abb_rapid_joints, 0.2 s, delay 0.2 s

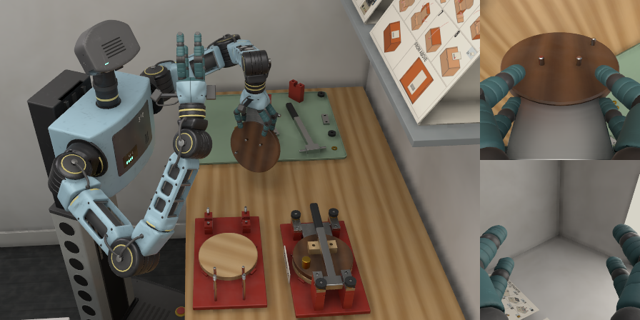R joints 65 27 -25 111 -1 29 120, 352 -67 679, -25 60 76, 29 -70 66, 99, tips 19 -58 131, 19 58 131, -19 58 131, -19 -58 131. L joints 98 61 -73 117 104 -112 50, 395 245 266, 0 5 -100, -99 16 1, 65, tips 19 41 131, 19 -41 131, -19 -48 131, -19 48 131. Torso joints 728. Base. Camera 876 -1110 1282, -28 73 -63, 93 36 0
T_ROB_R: MoveAbsJ [65.3,27.4,-25.3,111.3,-1.1,28.6,120.2], vmax, fine, tool0;
T_ROB_R: g_MoveTo 99.5;
T_ROB_R: Set_thumb [18.6,-57.8,130.9];
T_ROB_R: Set_index [18.6,57.9,131.3];
T_ROB_R: Set_middle [-18.6,57.9,131.0];
T_ROB_R: Set_ring [-18.6,-58.0,131.1];
T_ROB_L: MoveAbsJ [98.4,61.4,-72.7,117.3,103.9,-112.0,49.7], vmax, fine, tool0;
T_ROB_L: g_MoveTo 64.9;
T_ROB_L: Set_thumb [18.6,40.6,131.1];
T_ROB_L: Set_index [18.6,-40.5,131.0];
T_ROB_L: Set_middle [-18.6,-48.0,130.7];
T_ROB_L: Set_ring [-18.6,48.3,130.6];
Set_torso [728.5];
Set_base [0.0,0.0,0.0];

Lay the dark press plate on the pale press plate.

T_ROB_R: MoveAbsJ [65.2,27.5,-25.3,111.5,-1.1,28.6,120.2], vmax, fine, tool0;
T_ROB_R: Set_thumb [18.6,-58.2,130.9];
T_ROB_R: Set_index [18.6,57.8,131.3];
T_ROB_R: Set_middle [-18.6,57.3,131.2];
T_ROB_L: MoveAbsJ [107.7,42.3,-84.7,107.2,107.0,-104.4,67.7], vmax, fine, tool0;
T_ROB_L: g_MoveTo 65.4;
T_ROB_L: Set_thumb [18.6,40.8,131.1];
T_ROB_L: Set_index [18.6,-40.9,131.0];
T_ROB_L: Set_middle [-18.6,-0.7,120.7];
T_ROB_L: Set_ring [-18.6,0.7,120.5];
